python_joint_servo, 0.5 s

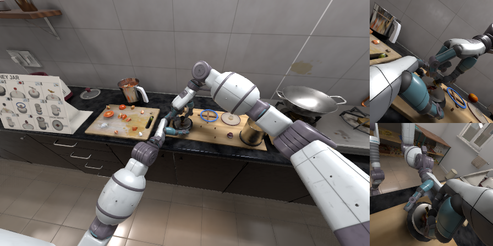R joints 92 17 -64 82 98 -88 -65, 678 110 76, 0 1 -100, -59 81 1, 13, tips 25 34 132, 26 80 134, 8 54 92. L joints 19 17 -9 125 15 -33 74, 663 110 41, 55 -77 -31, -83 -54 -14, 118, tips 24 -3 155, 38 -152 142, 7 -131 154. Torso joints 442. Base. Head 10 47. Camera 213 14 546, 67 12 -73, 17 -99 0
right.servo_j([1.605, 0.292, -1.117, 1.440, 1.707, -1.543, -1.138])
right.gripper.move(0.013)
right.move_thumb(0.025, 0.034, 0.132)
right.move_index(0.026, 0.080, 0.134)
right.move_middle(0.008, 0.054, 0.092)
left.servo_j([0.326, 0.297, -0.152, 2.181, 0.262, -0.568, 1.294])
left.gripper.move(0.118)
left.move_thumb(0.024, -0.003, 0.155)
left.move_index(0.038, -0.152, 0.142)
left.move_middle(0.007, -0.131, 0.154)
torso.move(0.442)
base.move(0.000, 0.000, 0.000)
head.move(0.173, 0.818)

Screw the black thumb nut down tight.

right.servo_j([1.613, 0.272, -1.126, 1.407, 1.718, -1.587, -1.211])
right.gripper.move(0.011)
right.move_thumb(0.024, 0.037, 0.133)
right.move_index(0.026, 0.079, 0.135)
right.move_middle(0.008, 0.054, 0.093)
left.servo_j([0.326, 0.298, -0.152, 2.180, 0.265, -0.570, 1.296])
left.gripper.move(0.103)
left.move_thumb(0.021, -0.028, 0.155)
left.move_index(0.037, -0.152, 0.142)
left.move_middle(0.007, -0.107, 0.155)
